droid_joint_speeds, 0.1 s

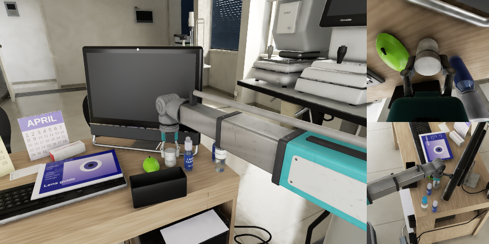R joints -12 139 139 0 -90 32, 791 163 47, 0 1 -100, -34 -94 -1, 40. Torso joints 492. Camera 134 418 465, 84 -40 -38, -43 -90 -1

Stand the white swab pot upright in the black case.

[0.00, 0.001, 0.001, 0.00, -0.01, 0.00, 0.57, 0.085]
